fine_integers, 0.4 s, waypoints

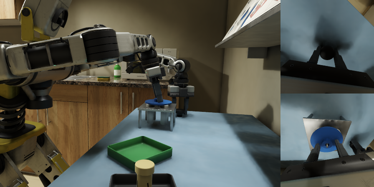R 476 90 929, 26 5 -97, -20 98 0, 50. L 566 245 842, 0 0 -100, 96 28 0, 42. Base. Camera 517 -711 1062, -14 98 -15, 99 14 2
47615,9014,92939,-2934,28635,339,4969,56630,24494,84217,18796,25133,-36,4175,0,0,0

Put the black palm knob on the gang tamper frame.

47300,8662,95194,-2999,28619,349,4969,56622,24475,84219,18801,25136,-42,3028,-22,-1,1
